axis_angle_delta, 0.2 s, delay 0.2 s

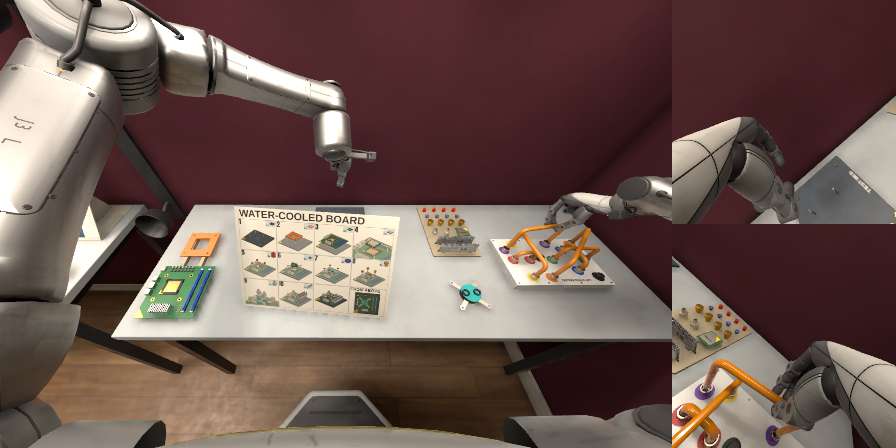R 603 -690 941, 3 1 -100, 99 15 3, 7, tips 17 39 135, 26 62 136, 7 62 135, -11 47 60. L 707 -27 1045, 10 1 -99, -99 12 -10, 12, tips 16 -31 123, 18 -71 123, 7 -47 80, -11 -44 71. Base. Camera 136 -4 1456, 68 0 -73, -1 -100 0

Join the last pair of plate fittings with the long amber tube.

right position: 0.0 0.0 -1.0; rotation: -0.71 -0.50 -0.49 0.2; gripper: 0.0; thumb: 0.2 1.9 -0.6; index: -0.3 -1.1 -0.4; middle: -0.1 -0.7 -0.4; ring: 0.0 0.0 0.0
left position: 0.0 0.0 0.0; gripper: 1.2; thumb: 0.0 0.0 0.0; index: 0.0 0.0 0.0; middle: 0.0 0.0 0.0; ring: 0.0 0.0 0.0
base: 0.0 0.0 0.0
